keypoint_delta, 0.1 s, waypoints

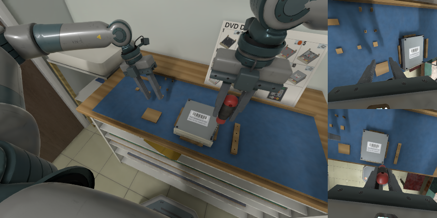R 165 309 242, 1 100 0, 93 -1 -37, 32. L -43 431 431, 37 92 -16, 84 -40 -38, 50. Camera 509, 0 77 64, 100 0 0

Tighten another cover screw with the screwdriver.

R500506501540499524452500478 L500501501
